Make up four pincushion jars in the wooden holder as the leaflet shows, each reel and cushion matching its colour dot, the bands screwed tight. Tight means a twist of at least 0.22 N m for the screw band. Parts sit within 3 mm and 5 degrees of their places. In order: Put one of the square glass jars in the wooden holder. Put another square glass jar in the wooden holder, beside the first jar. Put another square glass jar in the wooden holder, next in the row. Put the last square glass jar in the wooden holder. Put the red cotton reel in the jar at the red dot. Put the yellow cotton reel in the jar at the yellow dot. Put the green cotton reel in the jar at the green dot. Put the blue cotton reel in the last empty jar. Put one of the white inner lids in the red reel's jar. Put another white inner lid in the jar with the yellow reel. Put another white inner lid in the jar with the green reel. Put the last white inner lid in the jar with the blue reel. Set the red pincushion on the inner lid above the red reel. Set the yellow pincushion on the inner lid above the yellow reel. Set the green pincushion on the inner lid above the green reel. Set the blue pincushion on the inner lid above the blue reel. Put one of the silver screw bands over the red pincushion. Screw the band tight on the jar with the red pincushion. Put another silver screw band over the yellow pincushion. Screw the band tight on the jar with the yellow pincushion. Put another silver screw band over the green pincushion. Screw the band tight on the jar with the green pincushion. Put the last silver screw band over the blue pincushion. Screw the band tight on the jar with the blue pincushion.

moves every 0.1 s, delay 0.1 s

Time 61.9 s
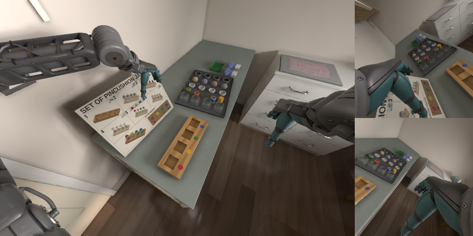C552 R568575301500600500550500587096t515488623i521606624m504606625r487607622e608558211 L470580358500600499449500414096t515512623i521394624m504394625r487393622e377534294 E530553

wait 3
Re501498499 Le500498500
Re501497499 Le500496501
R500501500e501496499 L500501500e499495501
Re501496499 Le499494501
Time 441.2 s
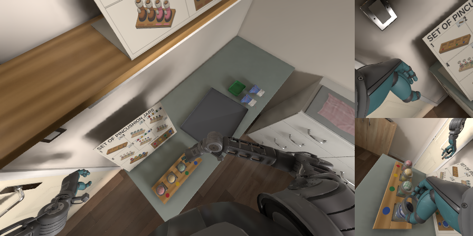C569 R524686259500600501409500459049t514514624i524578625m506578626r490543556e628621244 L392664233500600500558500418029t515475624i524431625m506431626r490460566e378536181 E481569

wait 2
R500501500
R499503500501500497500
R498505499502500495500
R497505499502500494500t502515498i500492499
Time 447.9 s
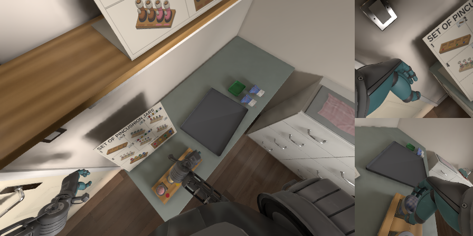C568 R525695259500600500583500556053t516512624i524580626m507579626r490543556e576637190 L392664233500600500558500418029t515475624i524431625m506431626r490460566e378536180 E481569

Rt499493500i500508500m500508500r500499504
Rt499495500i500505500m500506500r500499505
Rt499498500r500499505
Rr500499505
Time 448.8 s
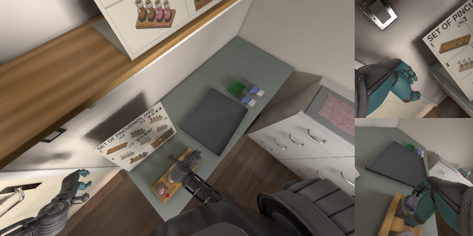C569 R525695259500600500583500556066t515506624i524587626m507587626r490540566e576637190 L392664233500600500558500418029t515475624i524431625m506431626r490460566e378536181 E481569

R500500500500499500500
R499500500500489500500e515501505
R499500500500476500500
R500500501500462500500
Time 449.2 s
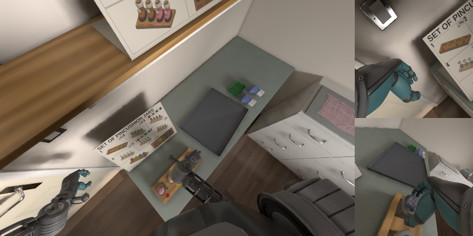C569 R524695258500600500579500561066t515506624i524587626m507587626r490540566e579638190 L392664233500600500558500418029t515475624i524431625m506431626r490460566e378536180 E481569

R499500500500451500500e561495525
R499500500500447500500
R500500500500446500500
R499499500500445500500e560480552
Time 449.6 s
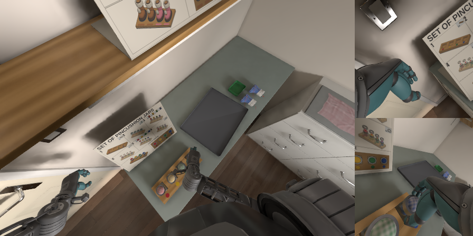C569 R524695259500600500524500597066t515506624i524587626m507587626r490540566e602635200 L392664233500600500558500418029t515475624i524431625m506431626r490460566e378536181 E481569

R500499500500445500500
R500500501499446500500
R500500500499446500500e535470570
R500499500499448501500
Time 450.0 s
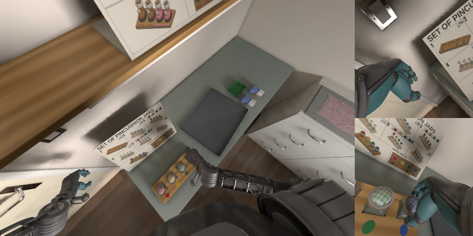C568 R524695258501600500445500584066t515506624i524587626m507587626r490540566e625626224 L392664233500600500558500418029t515475624i524431625m506431626r490460566e378536180 E481569

R502499501499451501500
R501500501499454500500
R501500502499457500500
R501500503499460501500
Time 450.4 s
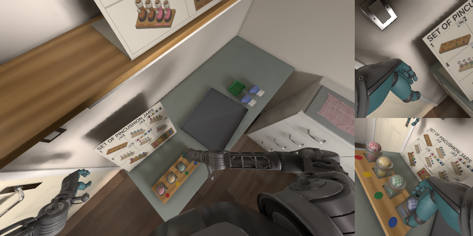C569 R524695258501600501403500524066t515506624i524587626m507587626r490540566e632614251 L392664233500600500558500418029t515475624i524431625m506431626r490460566e378536181 E481569

R501499503499468501500
R500499502499477500500t500504500i500498500m500496500
R499500500499482500500t500506500i500497500m500495500
R500501500499483500500i500496500m500495500
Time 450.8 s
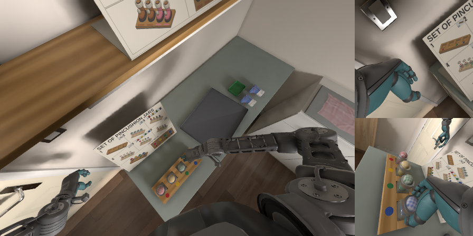C568 R524695259500600501403500475064t515507624i524586626m507587626r490540566e628607267 L392664233500600500558500418029t515475624i524431625m506431626r490460566e378536180 E481569

R500500500500489500500t500505500i500497500m500495500
R499500500500496500500t500504500i500496500m500494500
Rt500504500i500496500m500494500
R500500500t500499500i500495500m500500499
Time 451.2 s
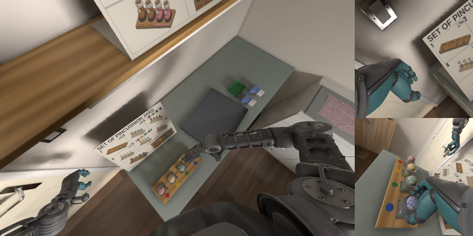C568 R524695258499600500408499460053t515513624i524582626m506580626r490540566e626606271 L392664233500600500558500418029t515475624i524431625m506431626r490460566e378536180 E481569

Ri500494499
Rt500503500i500499499m500497499
Rt501510499i500498499m500494499r500500498
Rt501515499i499496500m500493499r500500497
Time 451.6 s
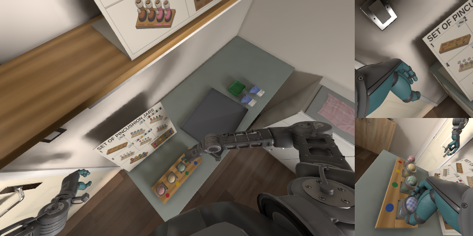C569 R524695259499600500408499460052t515511624i524579625m506579625r490540566e626606271 L392664233500600500558500418029t515475624i524431625m506431626r490460566e378536181 E481569

Rt501515499i499495500m500493499
R500500500500511500500i499494500m500492499r500500497
R499500500500524500500r500500497
R500500499500533500500
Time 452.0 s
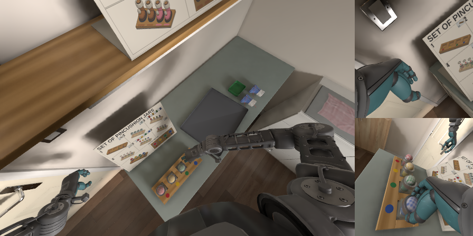C568 R524695259500600500404500471050t515513625i524579625m507579625r490540562e626606270 L392664233500600500558500418029t515475624i524431625m506431626r490460566e378536180 E481569

R499501499500538500500t501514498r500501497
R499501499500540500500
R499501500500543500500
R499501500501547500500r500501497
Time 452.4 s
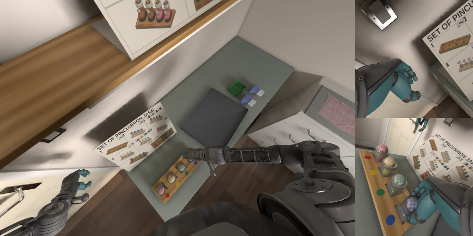C568 R524695259500600499404500527050t514513624i524578626m507578625r490541559e631612254 L392664233500600500558500418029t515475624i524431625m506431626r490460566e378536180 E481569

R499501500501550500500e489530437
R499501500501553500500
R500501500501555500500e466531433
R500501500501555500500t504514498m499492498r500501500
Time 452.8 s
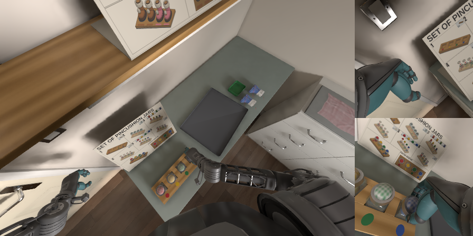C568 R524695259499600499449500586050t514513624i524578626m507578625r490542556e627624228 L392664233500600500558500418029t515475624i524431625m506431626r490460566e378536180 E481569

R500501500500555500500
R500501499500555499500e439522448
R500501499500555499500
R500501499500553499500
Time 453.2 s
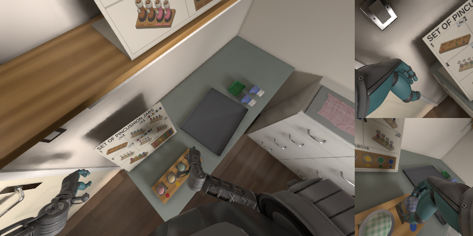C569 R524695259499600500528500596050t516513624i523578626m506578625r490543556e606635203 L392664233500600500558500418029t515475624i524431625m506431626r490460566e378536181 E481569

R500501498500542499500t501514498e447506479
R500501498500528499500
R500501498500520500500
R500501498499518500500t499512499i500495499m500494499
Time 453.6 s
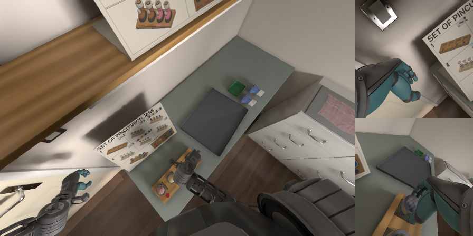C568 R525696259500600501575500567050t516513624i524578626m506578625r490543556e584638193 L392664233500600500558500418029t515475624i524431625m506431626r490460566e378537180 E481569

R500501499499512500500t500505500i500498500m500497500
Rt500499500i500501500m500501500
Rt501497500i500503500m500502500
Rt500495500i500505500m500504500
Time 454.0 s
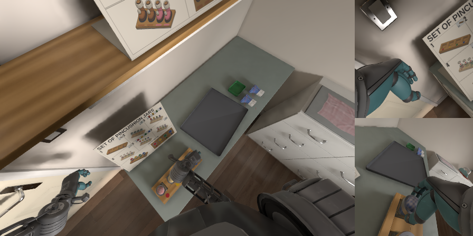C568 R525696259500600500583500556053t516512624i524580626m506579625r490543556e577638191 L392664233500600500558500418029t515475624i524431625m506431626r490460566e378537180 E481569

Rt499493500i499508500m500508500r500498504
Rt499496500i500505500r500499505
Rt499499500m500504500r500499505
Rr500499505
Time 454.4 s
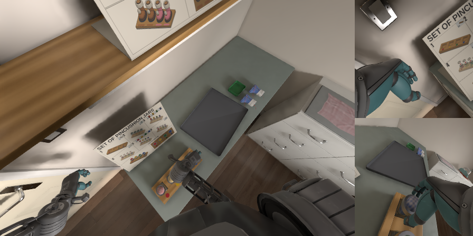C569 R525696258500600500583500556066t516506624i524587626m506587625r490542560e577638191 L392664233500600500558500418029t515475624i524431625m506431626r490460566e378537180 E481569

Rr500499504
Rr500499503
Rr500499502
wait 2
R500500500500499500500
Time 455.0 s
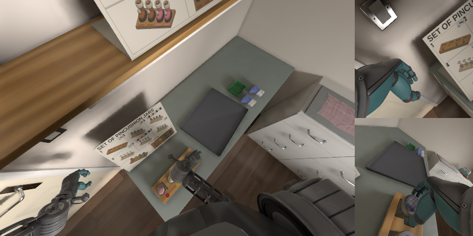C569 R525696259500600500583500556065t515507624i524587626m506587625r490540566e577638191 L392664233500600500558500418029t515475624i524431625m506431626r490460566e378537180 E481569

R500500500500489500500
R499500500500476500500
R499499500500462500500e548498517
R499499501500452500500
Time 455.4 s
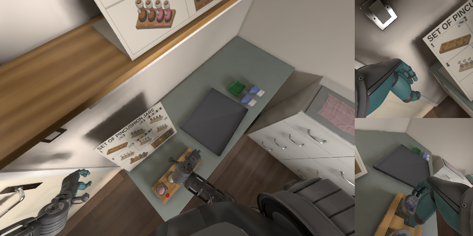C569 R525696259500600500572500569065t515507624i524587626m506587625r490540566e583638193 L392664233500600500558500418029t515475624i524431625m506431626r490460566e378537180 E481569

R500500501500447500500
R499500500500445500500e564485543
R498499500500445500500
R499499501500446501500
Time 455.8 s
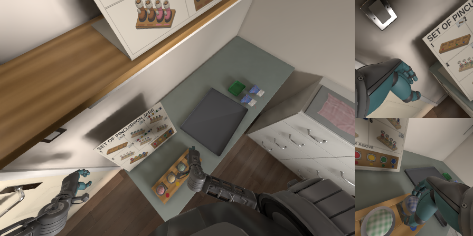C569 R524696259501600500504500600065t515507624i524587626m506587625r490540566e610634206 L392664233500600500558500418029t515475624i524431625m506431626r490460566e378537180 E481569

R500500500499446501500e545471565
R501499500499446500500
R501499501499448500500
R500499500499451501500
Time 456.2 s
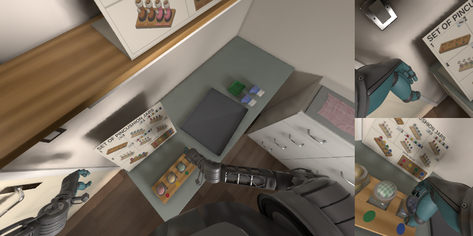C569 R524695259501600500429501571065t515507624i524587626m506587625r490540566e629623232 L392664233500600500558500418029t515475624i524431625m506431626r490460566e378536181 E481569

R500500501499454501500
R501500502499457501500
R501499503499460501500t500505500i500496500m500495500
R500499503499465500500t500506500
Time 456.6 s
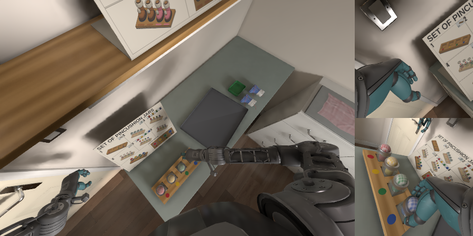C568 R524695258500600501400500508065t515507624i524587626m506587625r490540566e631612257 L392664233500600500558500418029t515475624i524431625m506431626r490460566e378536181 E481569

R499500502499471500500i500496500m500495500
R499500500499482500500t500505500i500495500m500495500
Rt500504500i500495500m500495500
R500500500t500504500i500495500m500498500
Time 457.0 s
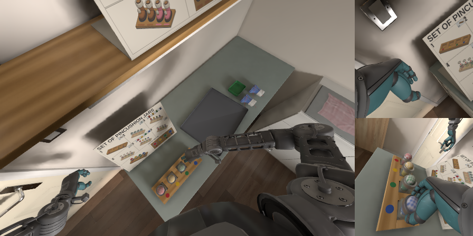C568 R524695259500600500406500467054t515512624i524582626m506581625r490540566e626606270 L392664233500600500558500418029t515475624i524431625m506431626r490460566e378536181 E481569

R499500501500502500500t500502500i500499500
R499500501500512500500t500507500i499498500m500497499r500501499
R500500500500525500500t501512499i499495500m500494499r500500497
R500500498500534500500t501514498i499494499
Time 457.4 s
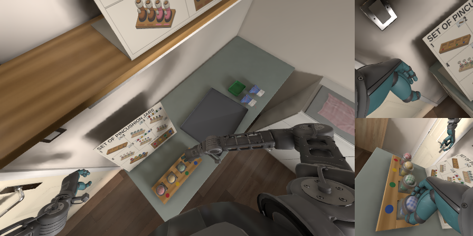C568 R524695259500600500404500473052t515513624i524580626m506579625r490540566e627607269 L392664233500600500558500418029t515475624i524431625m506431626r490460566e378536180 E481569

R499500498500538500500t502514498i499493499m500493499r500500497
R498501499500541501500r500500497
R498501500501545501500
R499501500501549500500r500501497e493528441
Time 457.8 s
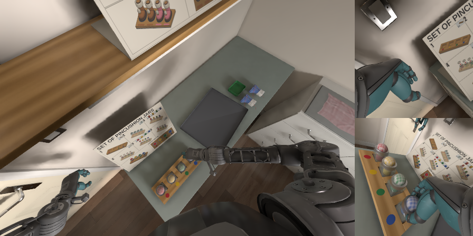C568 R524695259500600499404500528050t514514624i524579625m506578625r490540562e632614252 L392664233500600500558500418029t515475624i524431625m506431626r490460566e378536180 E481569

R499500500501552500500
R499500500501554500500r500501497
R499501500501554500500e462530436
R499501500501552500500
